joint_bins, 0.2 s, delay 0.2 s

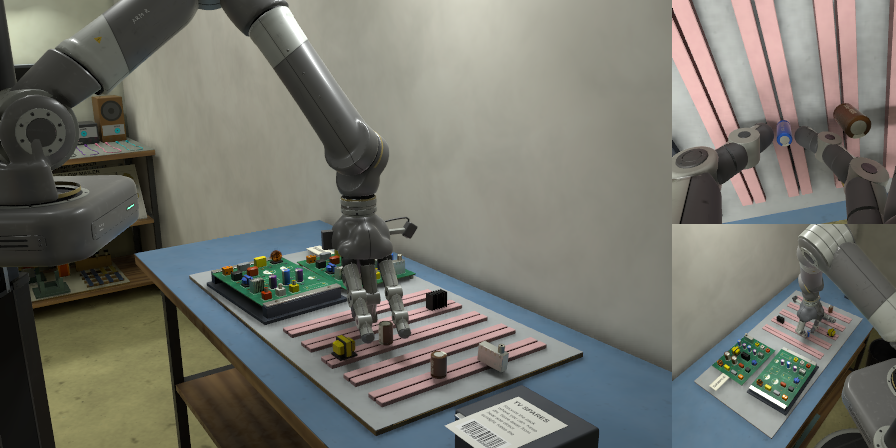R joints -43 49 -38 112 36 42 35, 552 88 846, 1 -4 -100, 32 -95 4, 20, tips 0 -23 175, 30 122 159, 0 21 178, -30 125 157. Torso joints 800. Base. Camera 580 -985 1301, -6 96 -27, 100 5 -3

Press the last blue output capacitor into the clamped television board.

128 128 128 128 128 128 128 19 128 131 128 128 128 128 128 124 128 128 128 128 128 128 128 128
